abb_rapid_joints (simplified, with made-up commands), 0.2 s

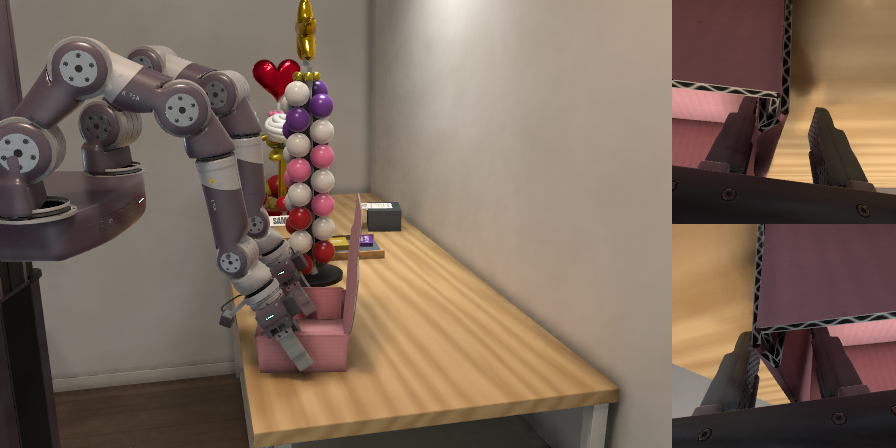R joints -14 39 63 69 24 -23 -14, 492 -121 36, 52 -4 -86, -3 100 -6, 45. L joints -12 44 52 81 22 -27 -10, 484 140 36, 50 7 -86, -2 100 6, 45. Torso joints 788. Base. Camera 584 -1220 572, -3 97 -25, 100 2 -1
T_ROB_R: MoveAbsJ [-13.5,38.7,63.1,68.9,24.1,-22.6,-14.1], v10, fine, tool0;
T_ROB_R: g_MoveTo 44.5;
T_ROB_L: MoveAbsJ [-11.5,43.6,51.8,80.6,21.6,-26.8,-10.0], v10, fine, tool0;
T_ROB_L: g_MoveTo 44.8;
Set_torso [788.3];
Set_base [0.0,0.0,0.0];

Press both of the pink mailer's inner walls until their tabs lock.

T_ROB_R: MoveAbsJ [-13.5,39.3,64.3,68.9,24.0,-26.6,-14.2], v40, fine, tool0;
T_ROB_R: g_MoveTo 43.6;
T_ROB_L: MoveAbsJ [-11.5,44.3,53.1,80.6,21.8,-31.3,-10.2], v30, fine, tool0;
T_ROB_L: g_MoveTo 43.9;
Set_base [0.0,0.1,0.0];
